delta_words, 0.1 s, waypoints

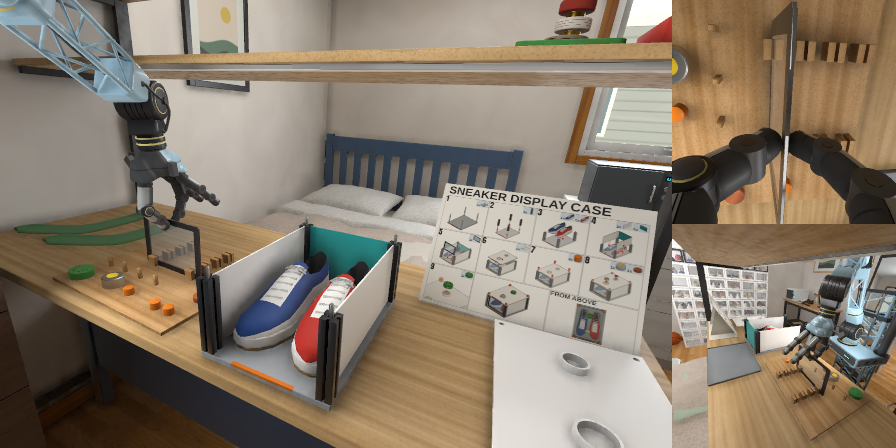R -398 275 799, 6 99 11, 47 -13 87, 2, tips 0 -14 176, 30 125 157, 0 12 178, -30 124 157. Base. Camera 421, 2 31 95, 100 -6 0

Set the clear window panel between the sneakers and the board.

R up 18 near 3 tipaway 0 close 2t500521489i500495504m500468482r500493506 B500500500
